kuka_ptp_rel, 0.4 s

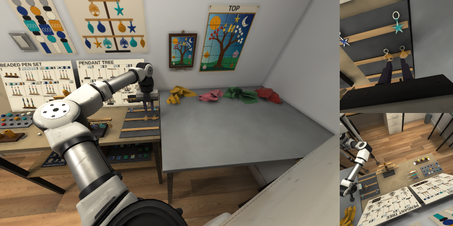R joints -27 107 91 85 66 100 -38, 744 -148 65, -18 8 -98, -35 -93 -1, 24. Torso joints 463. Base. Camera 246 -37 483, 68 -33 -66, -44 -90 0

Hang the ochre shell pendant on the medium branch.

PTP_REL {A1 7.80, A2 -2.03, A3 3.12, A4 -10.14, A5 -2.08, A6 4.77, A7 2.07}
